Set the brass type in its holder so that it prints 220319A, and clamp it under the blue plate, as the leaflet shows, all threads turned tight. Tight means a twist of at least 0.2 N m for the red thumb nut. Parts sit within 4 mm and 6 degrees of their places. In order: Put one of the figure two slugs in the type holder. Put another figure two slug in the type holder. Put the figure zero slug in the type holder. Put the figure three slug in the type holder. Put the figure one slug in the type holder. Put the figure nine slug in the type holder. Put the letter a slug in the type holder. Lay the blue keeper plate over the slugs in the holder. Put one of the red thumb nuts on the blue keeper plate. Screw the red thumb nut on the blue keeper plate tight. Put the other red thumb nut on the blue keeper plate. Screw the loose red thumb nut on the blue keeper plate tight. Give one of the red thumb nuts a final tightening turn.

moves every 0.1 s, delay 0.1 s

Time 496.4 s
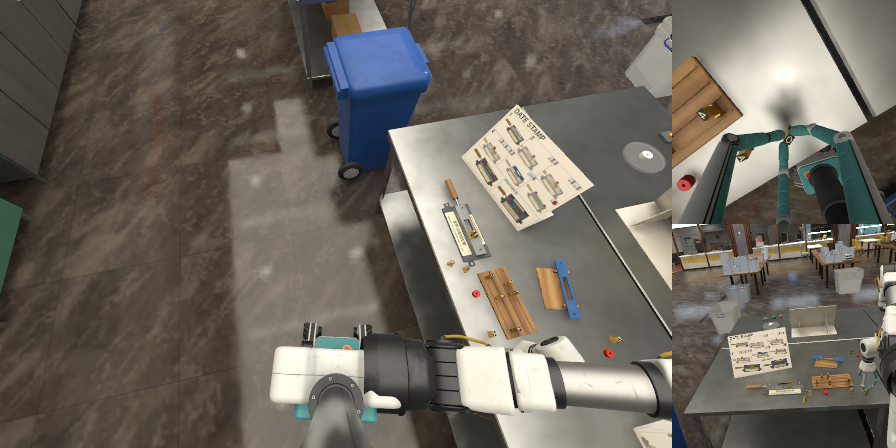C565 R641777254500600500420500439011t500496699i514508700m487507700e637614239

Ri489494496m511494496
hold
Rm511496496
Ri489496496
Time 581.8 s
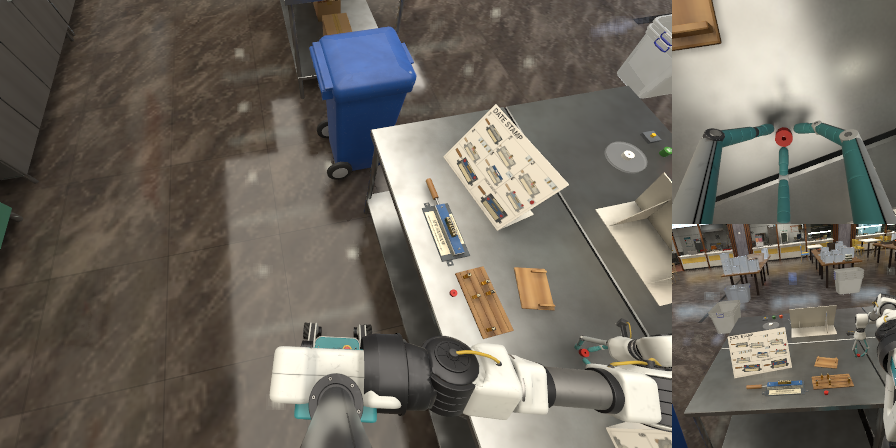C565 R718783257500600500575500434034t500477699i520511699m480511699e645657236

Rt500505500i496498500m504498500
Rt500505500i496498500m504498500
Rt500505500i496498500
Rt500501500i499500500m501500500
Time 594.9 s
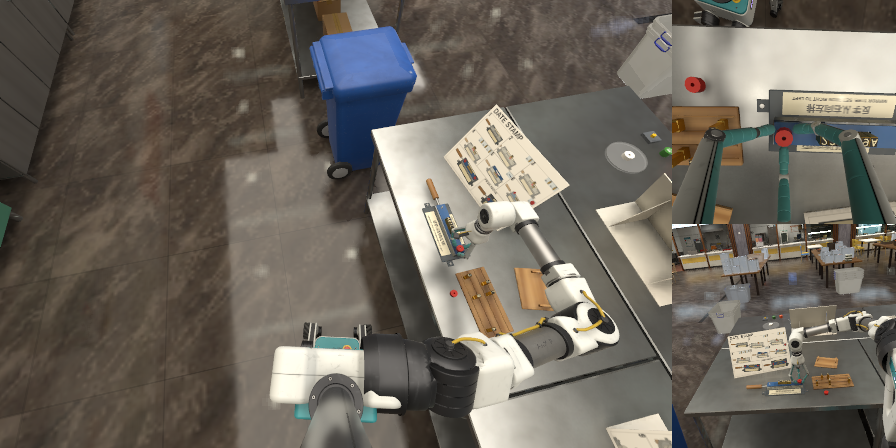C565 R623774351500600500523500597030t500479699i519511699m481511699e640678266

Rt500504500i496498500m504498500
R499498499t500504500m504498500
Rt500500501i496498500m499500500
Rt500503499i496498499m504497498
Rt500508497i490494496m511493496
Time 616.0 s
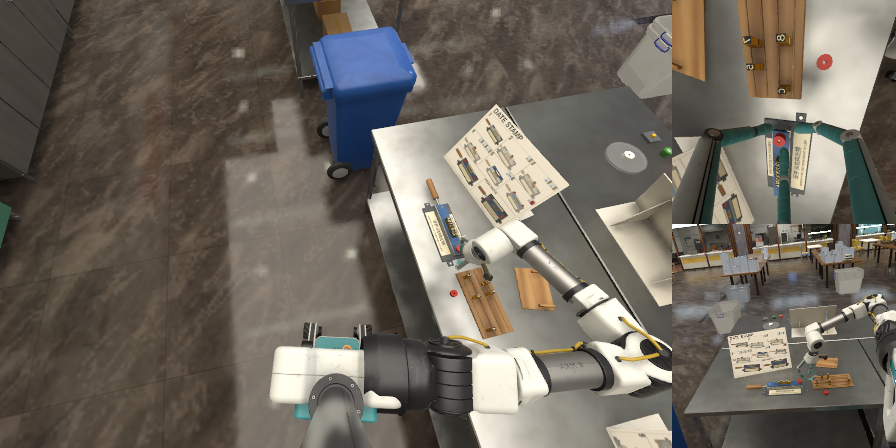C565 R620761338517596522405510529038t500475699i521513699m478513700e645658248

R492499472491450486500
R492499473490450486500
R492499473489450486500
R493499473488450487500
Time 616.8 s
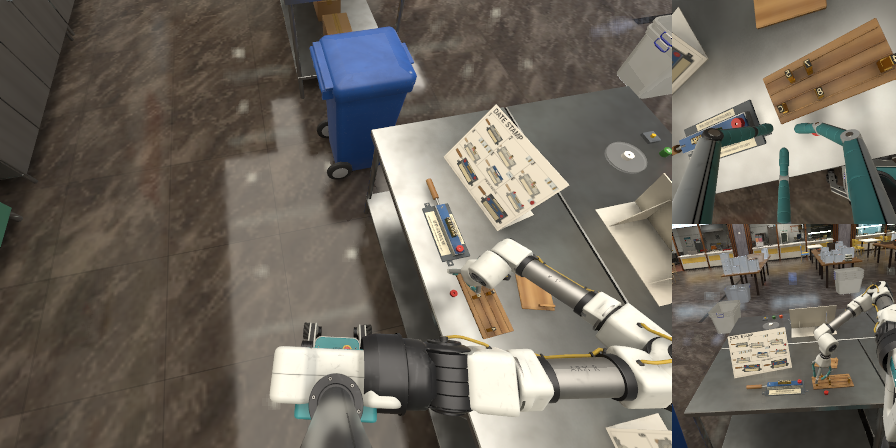C565 R616761321519596522438529428038t500475699i521513699m478513700e645643244

R495511477481450502500e499495500
R496517479482451505500
R498523484484453507500
R498527489487457508500
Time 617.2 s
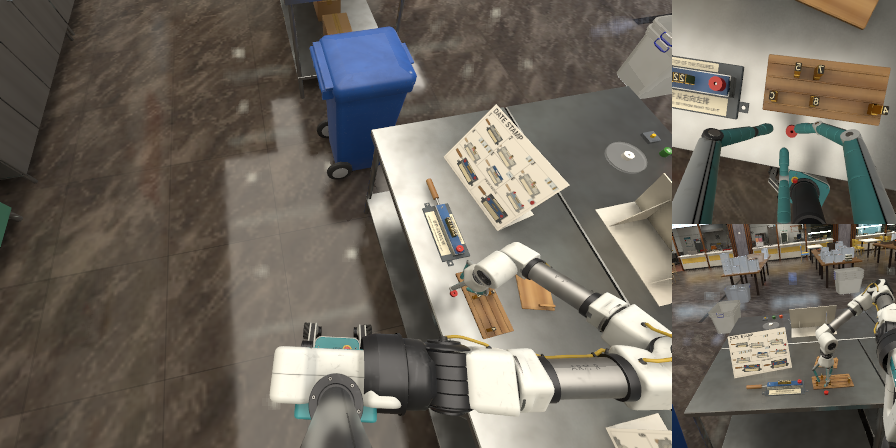C565 R614765312509599509491510401038t500475699i521513699m478513700e645640244

R498526493491467506500
R498522496495477504500
R498514498498487501500
hold
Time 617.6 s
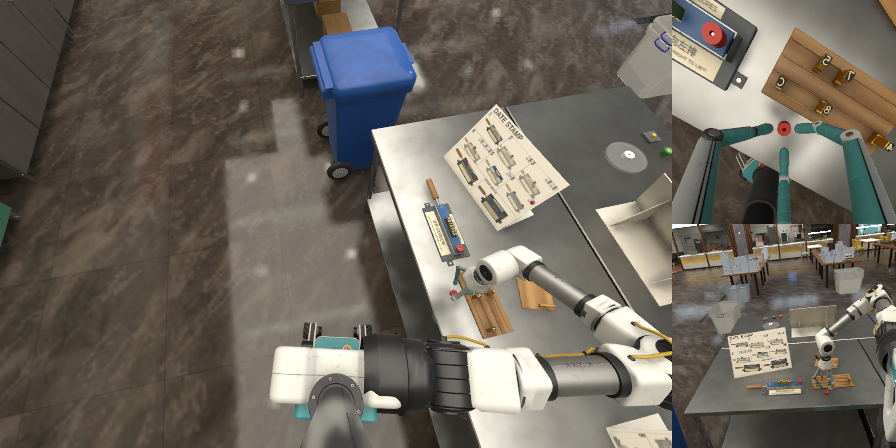C565 R613773310500600501525500403038t500475699i521513699m478513700e645647245

hold
R499500499500499500500
R499499499
hold
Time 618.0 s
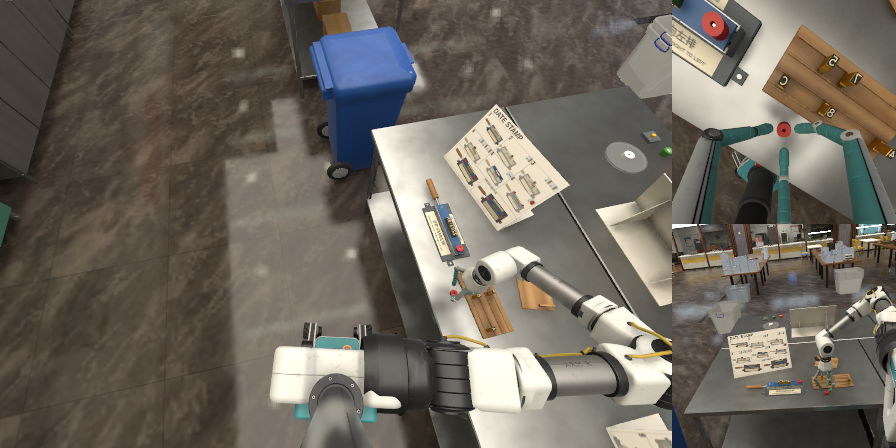C565 R613775310500600500529500404038t500475699i521513699m478513700e646649246

hold
R498504499t500501500m502499499
R498510499t500505499i494497499m507496498
R498518499t500501500i500500501m500499500
R499521499i501500501m498501501
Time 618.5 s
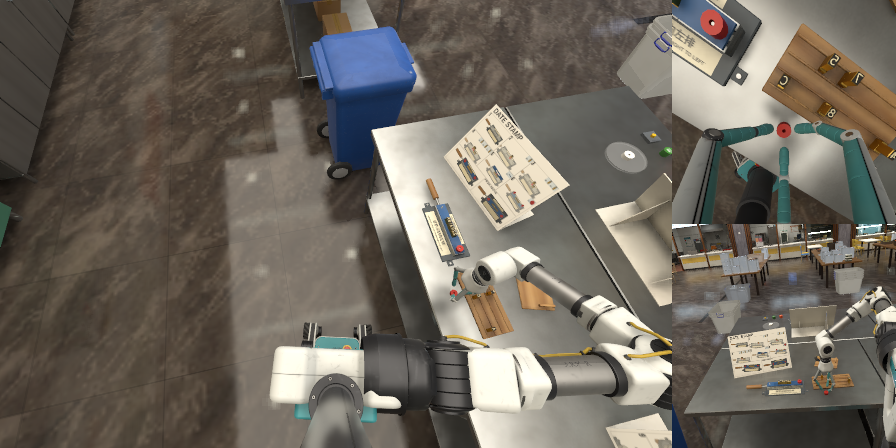C565 R613775310500600500529500404036t500475699i521512699m479512699e646650246

R499519499
R498514499
R499508499
R498504499
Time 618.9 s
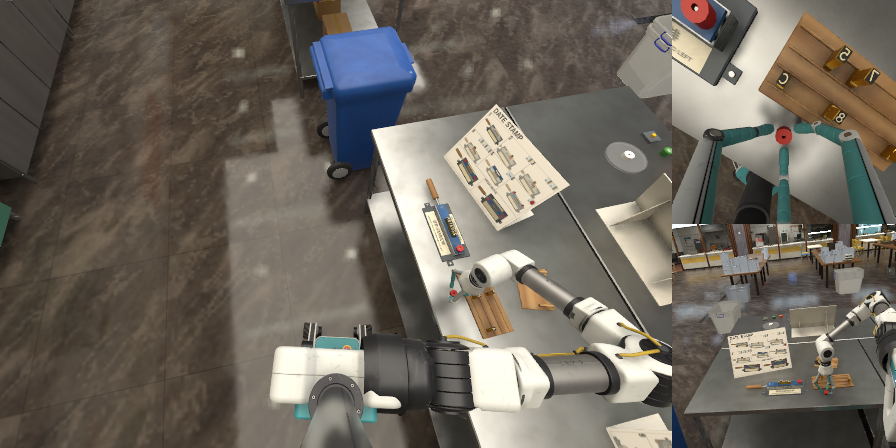C565 R613782309500600500529500404035t500476699i521512700m479512700e646656246

hold
Rt500502500i497498500m503498500
Rt500505500i495497500m505497500
Ri495497500
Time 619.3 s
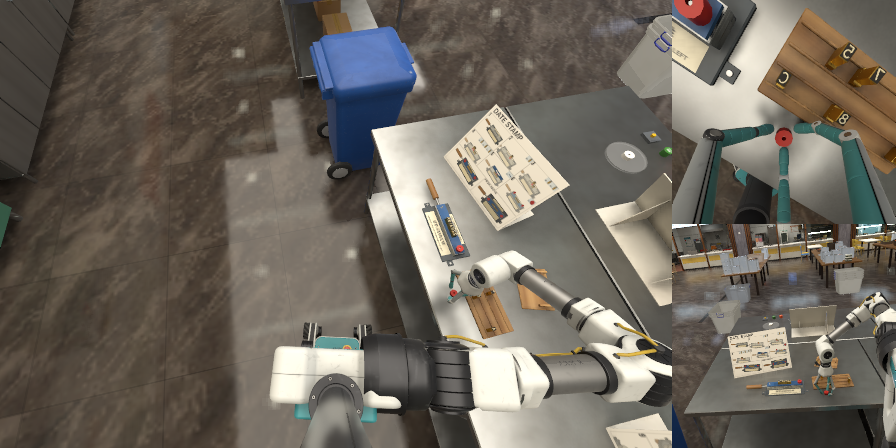C565 R613783309500600500529500404034t500476699i520512700m479512700e646657246

Rt500505500i495497500m505497500
Rt500505500i495497500m505497500
Rt500501500i497499499m502499499
Rt500506498i491495497m509495497
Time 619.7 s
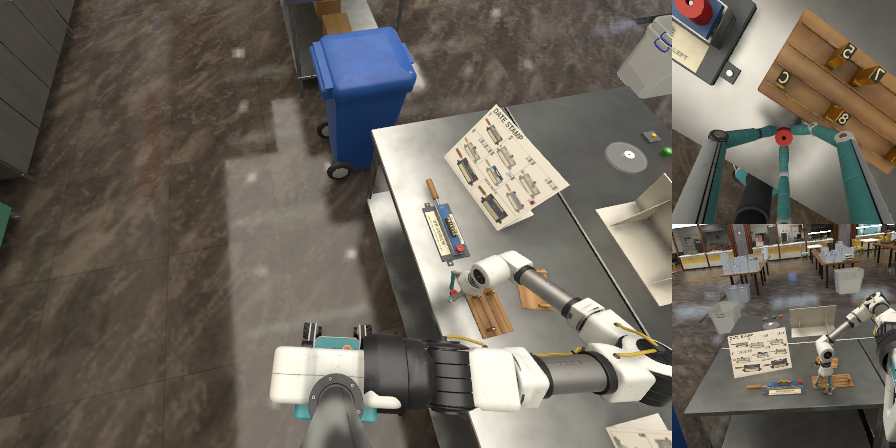C565 R613783310500600500529500404024t500482700i516509700m484509700e646657246

Rt500511496i485491494m515491494
R499499499t500514495i482489493m518490493
hold
Rt500512496m518490493
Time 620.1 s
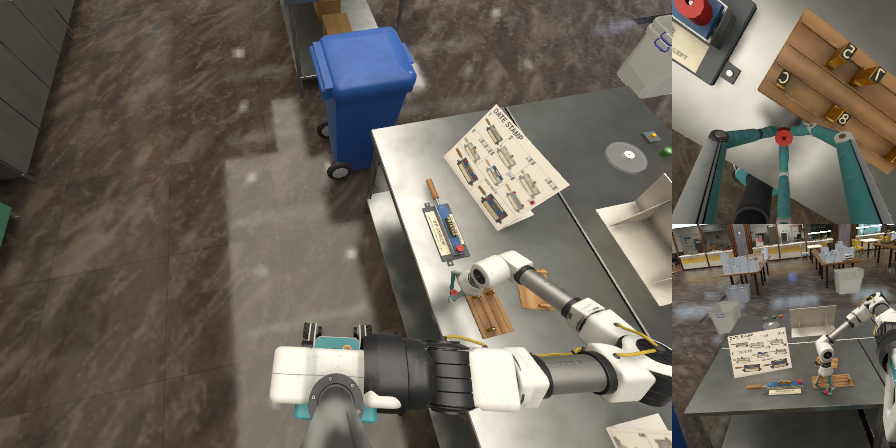C565 R613783310500600500529500404021t500483699i515509700m485509700e646657246

hold
hold
R499489499
R498477500500498499500
R498458503503490496500
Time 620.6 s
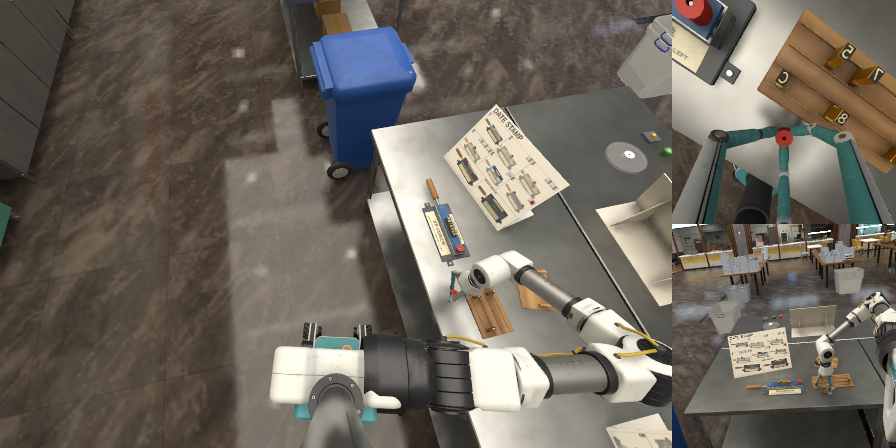C565 R613782309500600500529500404021t500483699i515509700m485509699e646656246

R496445508507480492500
R496444520512471486500
R494452533515465482500
R494469545516462478500
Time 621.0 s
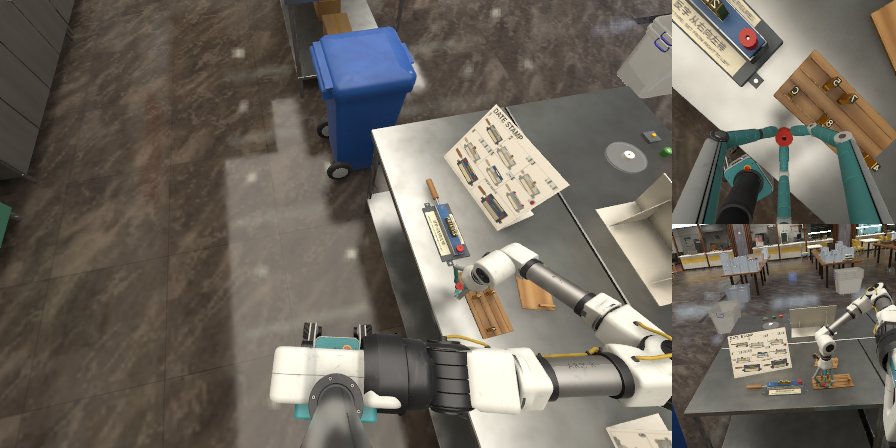C565 R613769312507600507544503410021t500483699i515509700m485509699e645645245

R496483553516460477500
R496493558512458477500
R497497560508457478500
R498498563502455479500
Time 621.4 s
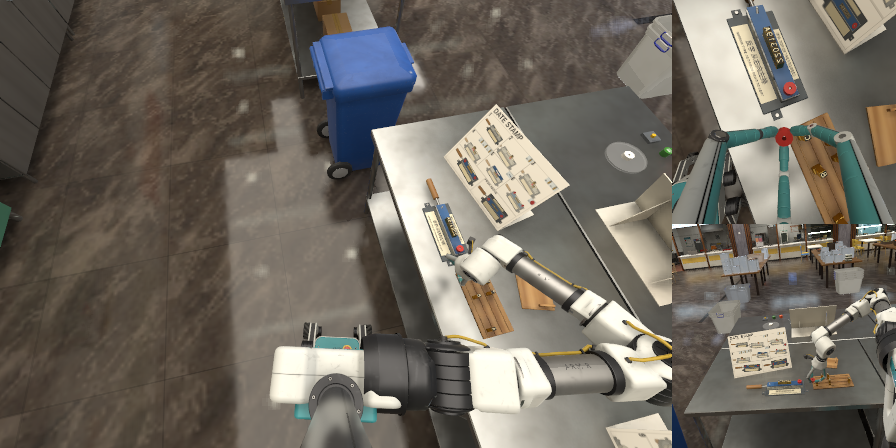C565 R613761331523592531582499442021t500483699i515509700m485509699e646651246

R499498564497455481500
R499498564493454482500
R500498564491454482500
R500498565487454485500
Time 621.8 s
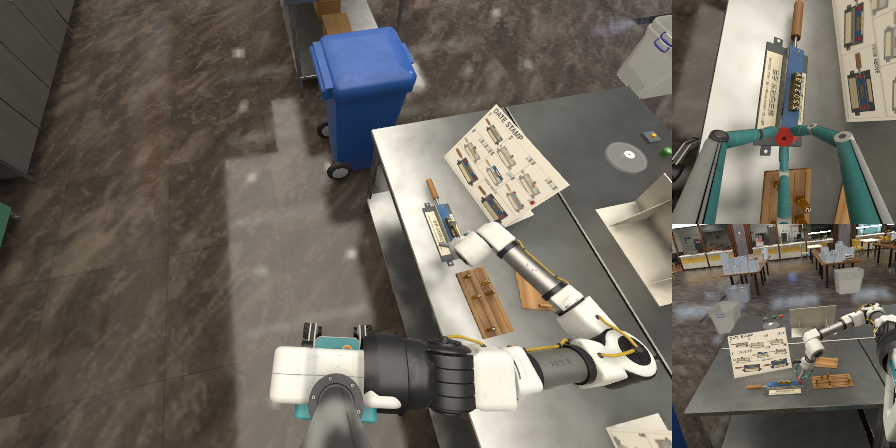C565 R614761352523589539597480487021t500483699i515509700m485509699e644670251

R500498566483455488500
R500498566478456493500
R500497567475457498500
R499496566474459502500
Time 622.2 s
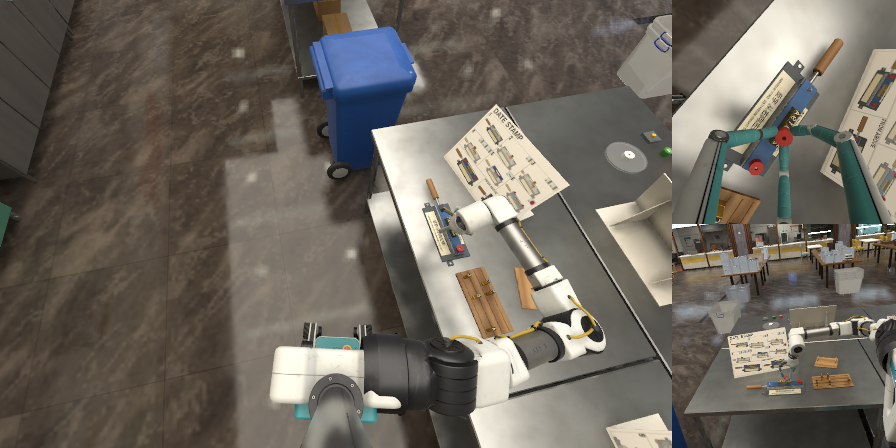C565 R614761372517593531588472537021t500483699i515509700m485509699e638685265

R498496565474462505500
R498503560477465505500
R498513553481468505500
R498521537487475503500
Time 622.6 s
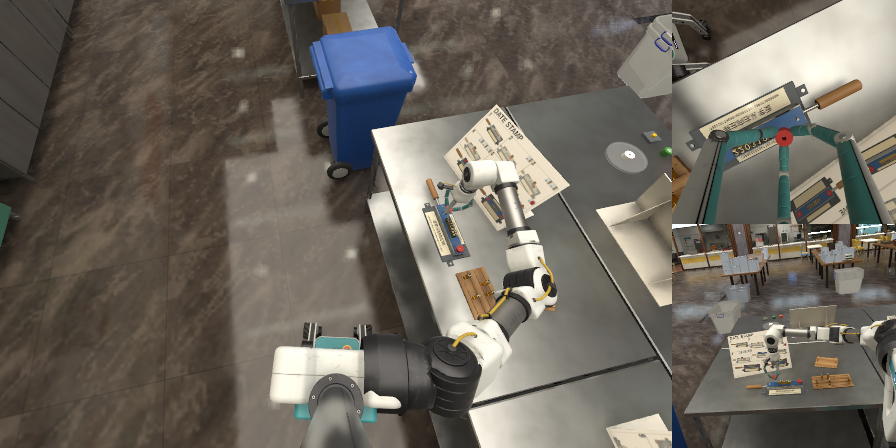C565 R614762391503600508566492574021t500483699i515509700m485509699e624691292

R498523520493484501500
R499518507
R500511500
Ri482489493m518491493
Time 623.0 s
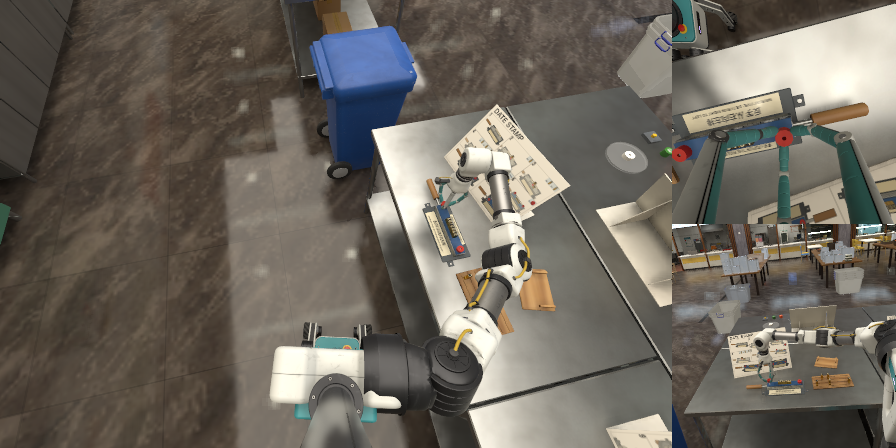C565 R614769397500600500552500585021t500483699i515509700m485509699e613689307

hold
hold
hold
hold
hold
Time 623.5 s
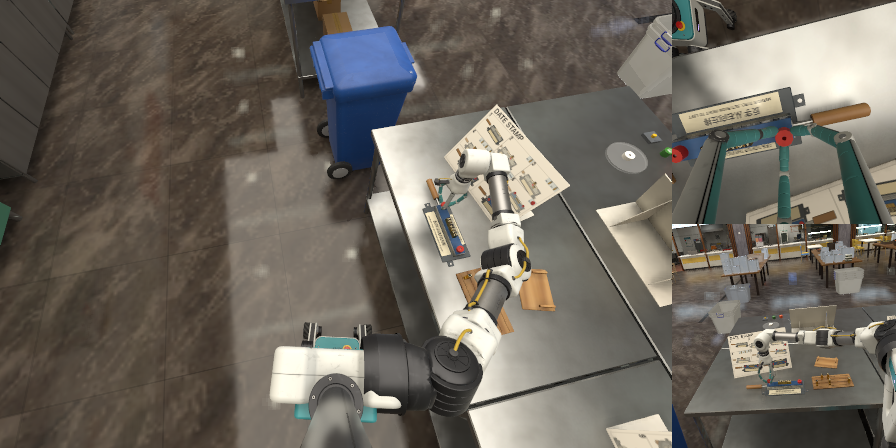C565 R614770397500600500552500586021t500483699i515509700m485509699e612690307

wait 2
R499499499
R498501498
R498503498
R497505498500499501500
R498505499
R498505499
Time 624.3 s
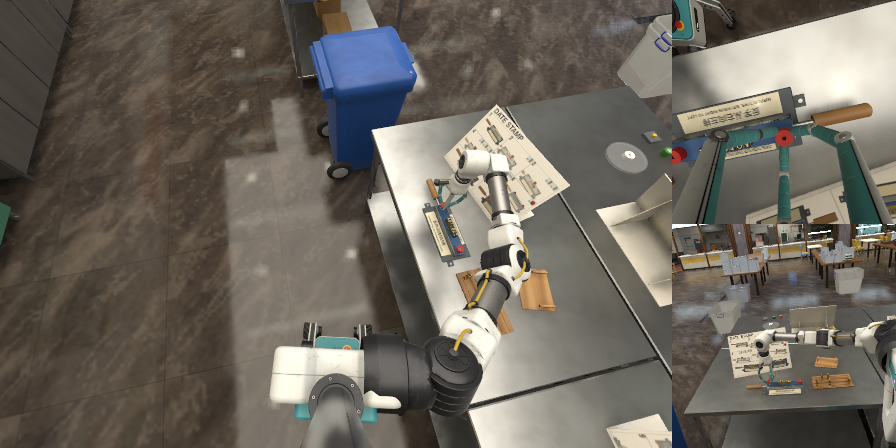C565 R614771397500600500552500586021t500483699i515509700m485509699e612690307

R499505499500500500500
R499505498
R499504498
hold
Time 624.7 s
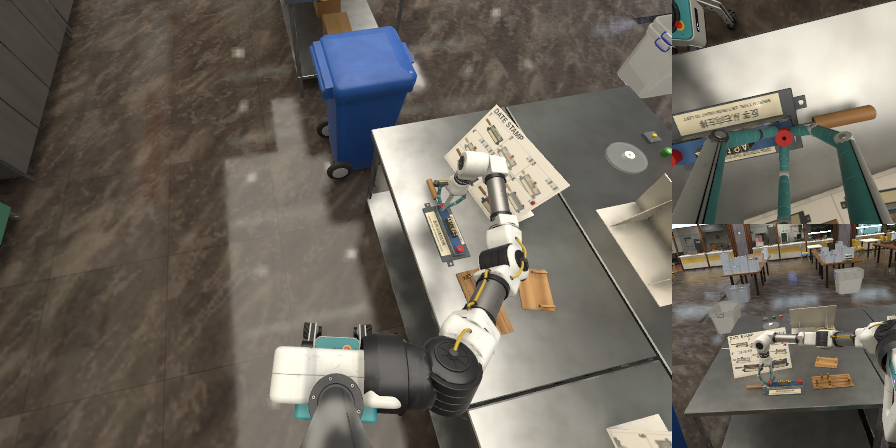C565 R613773397500600500551500586021t500483699i515509700m485509699e611691308

hold
R499498499
hold
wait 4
R499499499500524500500
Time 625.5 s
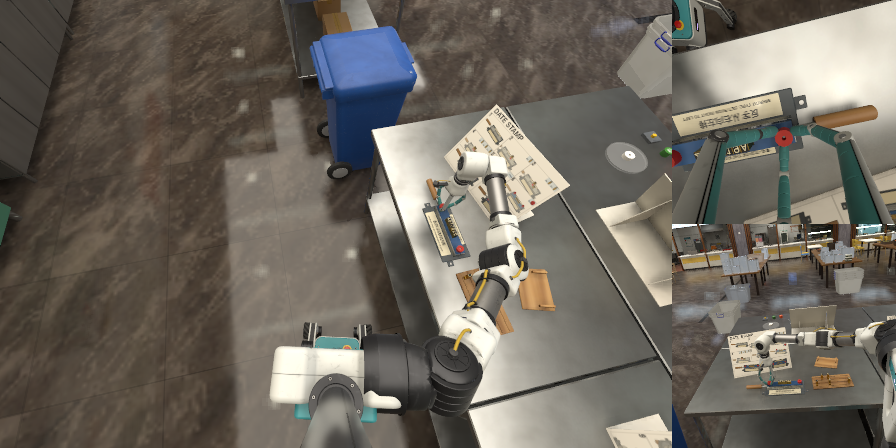C565 R613773397500600500551500586021t500483699i515508700m485509699e611691308

R499499499500548500500
R499499499500568500500
R498499499500576500500
R498499499500579500500
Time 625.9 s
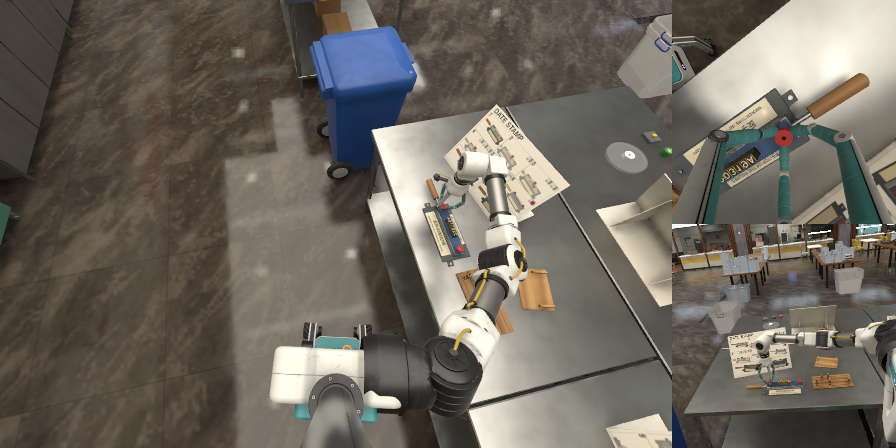C565 R613773397500600500579500561021t500483699i515508700m485509699e611691308

R498499499500580500500e494507501
R498499499500580500500
R498499499500580499500
R498499499500580499500
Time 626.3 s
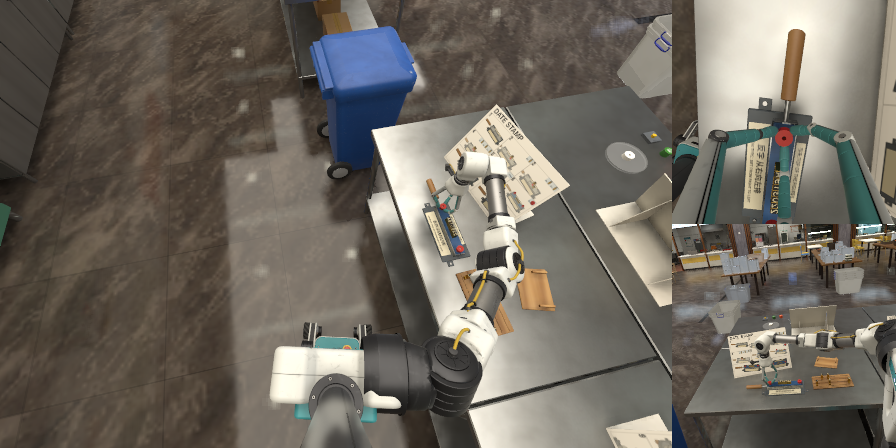C565 R613774398499600500598501481021t500483699i515508700m485509699e610693307

R498498499500580500500t500511497i481490492m517489493
R499498499501580500500
R499498499501580500500e494508501
R499499499500580500500
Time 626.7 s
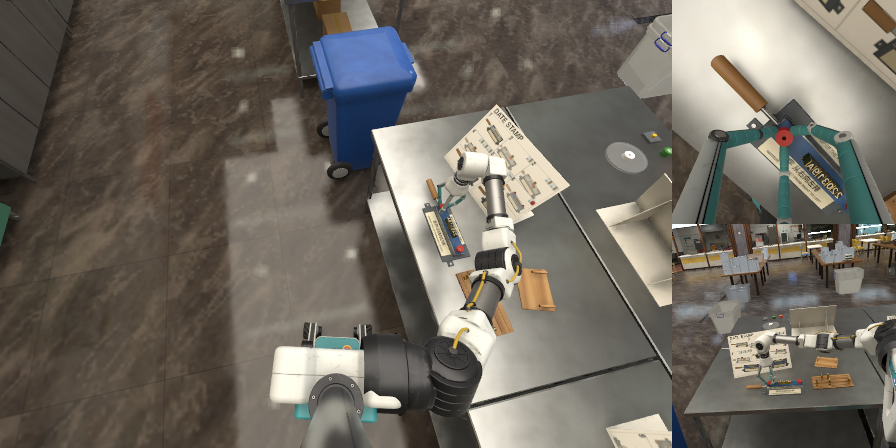C565 R613774397500600500549500413021t500483699i515508699m485509699e609695307

R498499499500581500500
R498499500500581500500
R499498500500580500500
R499498500500580500500
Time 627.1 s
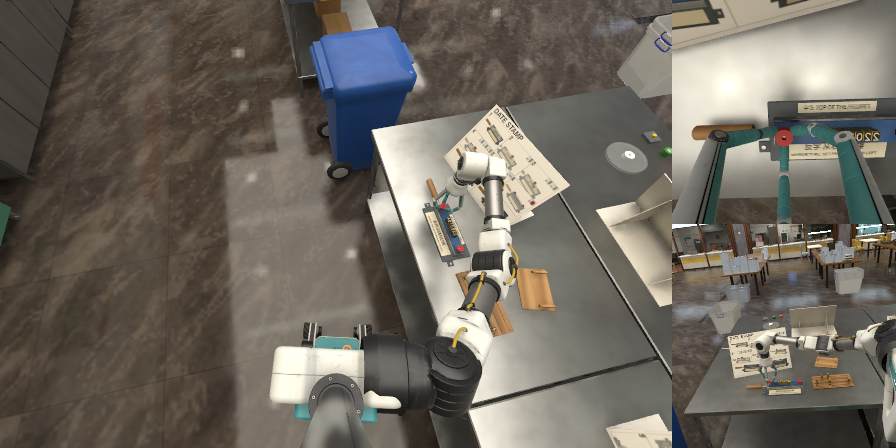C565 R613774398500600500456500410021t500483699i515508699m486509699e607697307

R499498499500580500500e491507503
R499499499500580500500e494504503
R499499499500580499500
R499498499500580499500
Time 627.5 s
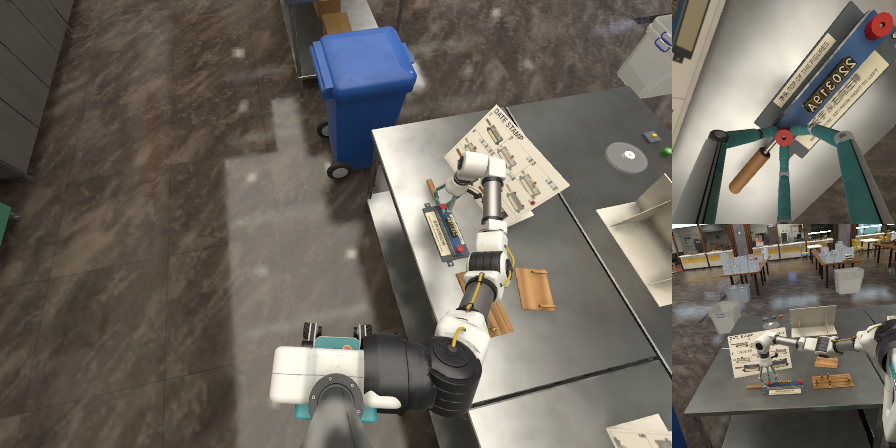C565 R613774398500600500403500475021t500483699i515508699m486509699e606699307

R499498499500581500500e500497503
R499499499500581500500
R500498499500581500500
R499498499500580500500
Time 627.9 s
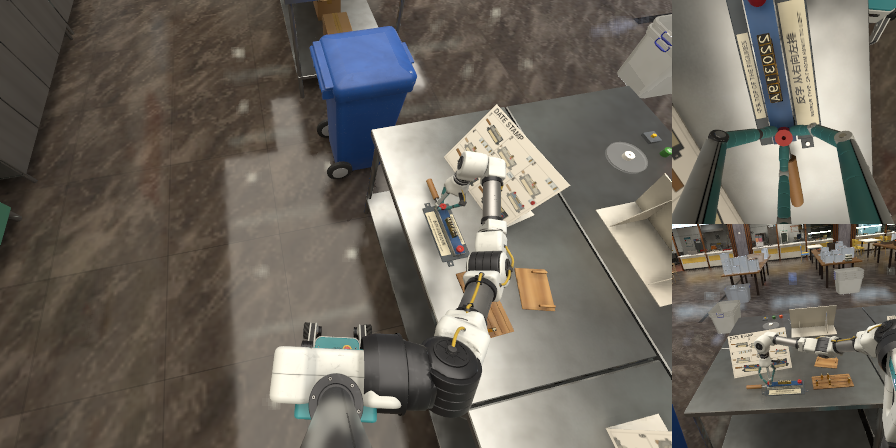C565 R613774397500600500418500557021t500483699i515508699m485508699e605699307

R499499499500576500500t500509497i486493494m512493495
R499499498500556500500t500503499i495498498m504497498
R499499498500533500500t500499500i501500500m499500500
Rt500499500i501501500m499501500
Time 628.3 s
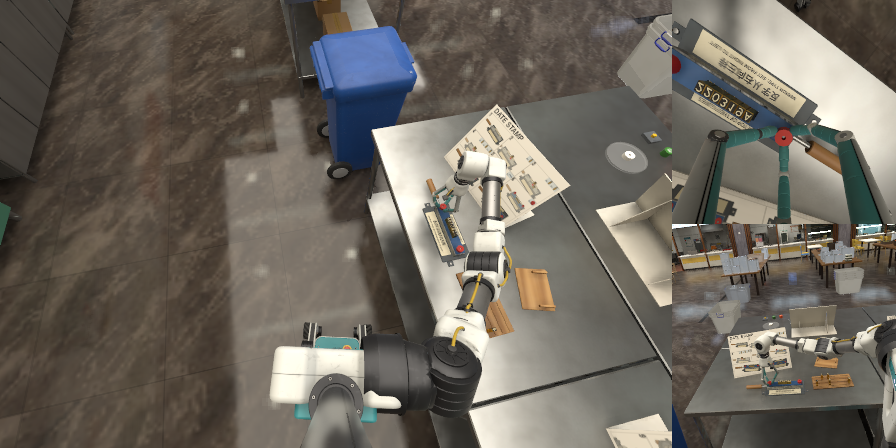C565 R614774397500600500478500598023t500482699i516508699m485509699e604700307

Rt500498500i501501500m499501500
Rt500498500i501501500m498501500
Rt500495500i505503500m495502500
R499498499i504503500
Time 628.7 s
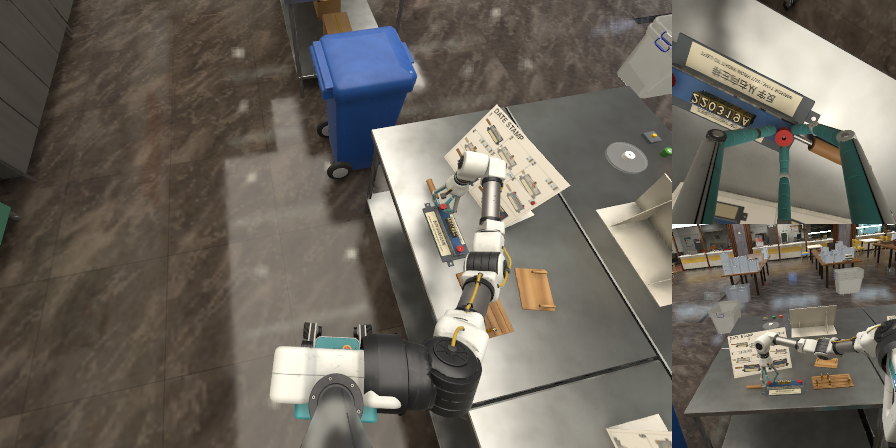C565 R614774397500600499486500599028t500479699i518509699m483510699e604701307

hold
hold
R499498499501496499500
R498498499501476499500
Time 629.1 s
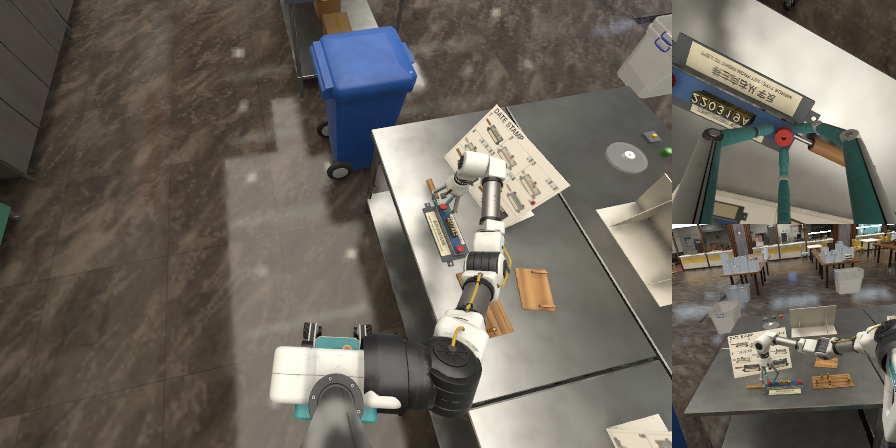C565 R614774397500600499486500599036t500475699i521512699m479512699e604701307

R498498499500452500500
R499498499500433500500
R499498499500423500500e503492503
R500498498500420500500
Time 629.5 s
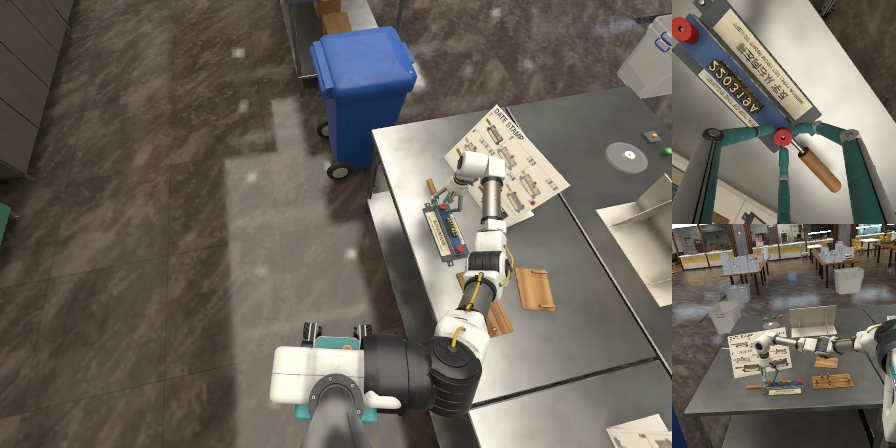C565 R613774398500600500441500581036t500475699i521512699m479512699e605699307

R499498498500418500500
R499498498500418500500
R498498499500418500500
R499498499500418500500
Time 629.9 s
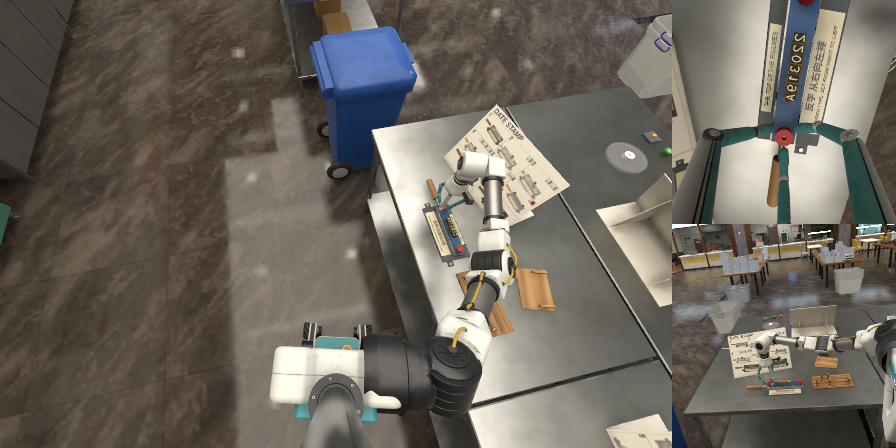C565 R613774397500600500401500517036t500475699i521512699m479512699e607698307

R499498499500418500500
R499498498500418500500e502495502
R499499498500418500500
R499498498500418500500
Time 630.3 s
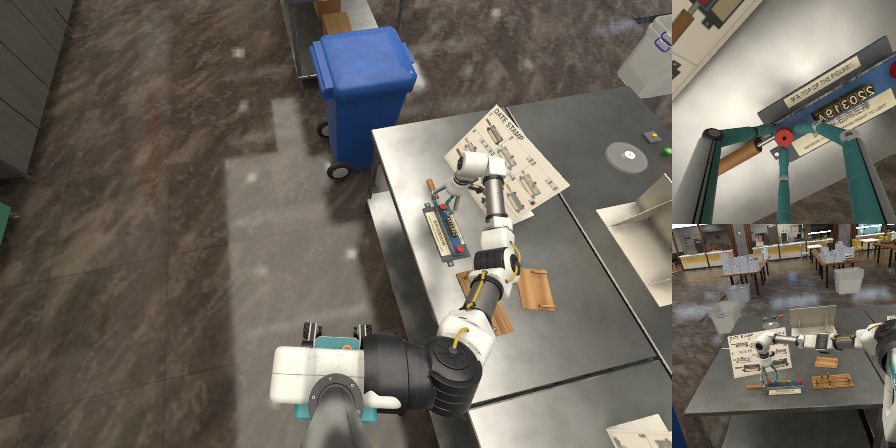C565 R613774397500600500424500435036t500475699i521512699m479512699e609695307

R499498499500418500500
R499498499500418500500
R499498499500418500500
R499498499500418500500
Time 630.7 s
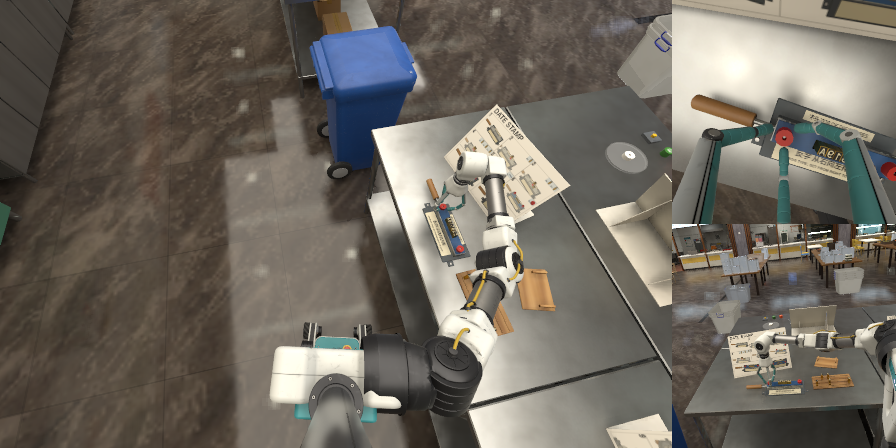C565 R613774397500600500513500401036t500475699i521512699m479512699e610693307

R499498498500418500500
R499498498500418501500e500497502
R499498498500418500500
R499499499500418500500
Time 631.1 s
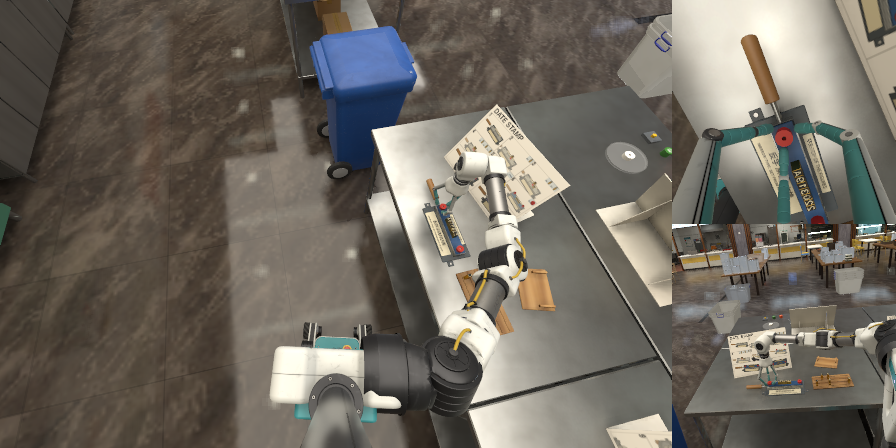C565 R613774397500600500579500438036t500475699i521512699m479512699e611691307

R499499499500418500500
R499498499500418500500
R499498498500418500500
R499498499500418500500
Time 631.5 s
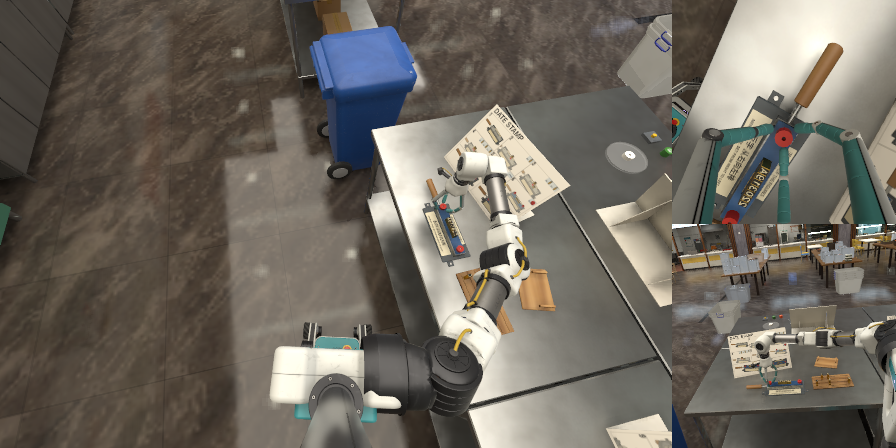C565 R614774397500600500595500532036t500475699i521512699m479512699e612690308

R498498499500422500500t500502500i498499500m502499500
R499498499500442500500t500504500i496498500m504498500
R499498499500466500500t500504500i496498500
Rt500504500i496498500m504498500
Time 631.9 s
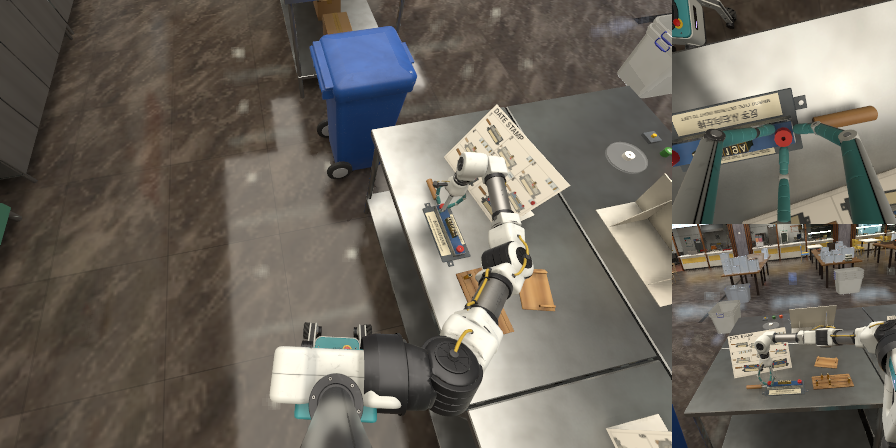C565 R613774397500600500546500589030t500478699i519510699m481511699e612688308

Rt500504500i496498500m504498500
Rt500500501i496498500m504498500
Rt500499500i499500500m499500500
Rt500506498i494497498m506497498
Rt500511496i487493495m513493495
Rt500515495i483490493m518490493
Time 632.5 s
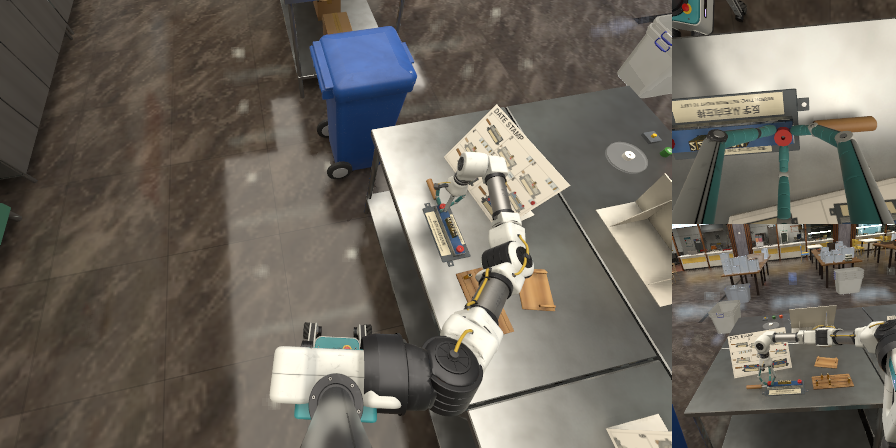C565 R613774398500600500539500592023t500481699i515509699m485509699e612688308

hold
Rt500513496m516489494
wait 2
R499498498500524500500
R499498498500549500500e495505502
R499498498500569500500
